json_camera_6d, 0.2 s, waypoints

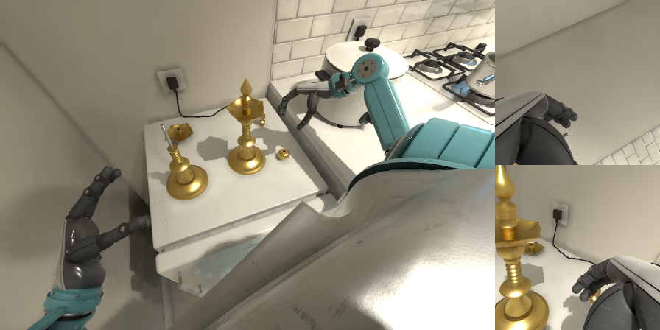R 133 -142 611, -44 74 50, -56 -67 50, 65, tips 15 7 124, 23 87 125, 6 87 125. L -197 50 317, 69 -71 10, 67 59 -44, 96, tips 15 12 123, 21 -106 124, 4 -106 125. Base. Head -43 53. Camera 562, 0 -60 -80
{"right": {"position": [0.133, -0.142, 0.611], "rotation": [-0.704, 0.065, -0.707, -0.559, -0.665, 0.496], "gripper": 0.065, "thumb": [0.015, 0.007, 0.124], "index": [0.023, 0.087, 0.125], "middle": [0.006, 0.087, 0.125]}, "left": {"position": [-0.197, 0.050, 0.317], "rotation": [-0.257, -0.377, -0.890, 0.675, 0.589, -0.444], "gripper": 0.096, "thumb": [0.015, 0.012, 0.123], "index": [0.021, -0.106, 0.124], "middle": [0.004, -0.106, 0.125]}, "base": [0.000, 0.000, 0.000], "head": [-0.743, 0.929]}

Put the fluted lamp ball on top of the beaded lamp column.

{"right": {"position": [0.152, -0.093, 0.674], "rotation": [-0.717, 0.037, -0.696, -0.528, -0.680, 0.508], "gripper": 0.065, "thumb": [0.015, 0.007, 0.124], "index": [0.023, 0.087, 0.125], "middle": [0.006, 0.087, 0.125]}, "left": {"position": [-0.196, 0.050, 0.316], "rotation": [-0.256, -0.385, -0.887, 0.671, 0.589, -0.450], "gripper": 0.096, "thumb": [0.015, 0.012, 0.123], "index": [0.021, -0.106, 0.124], "middle": [0.004, -0.106, 0.125]}, "base": [0.000, 0.000, 0.000], "head": [-0.726, 0.920]}
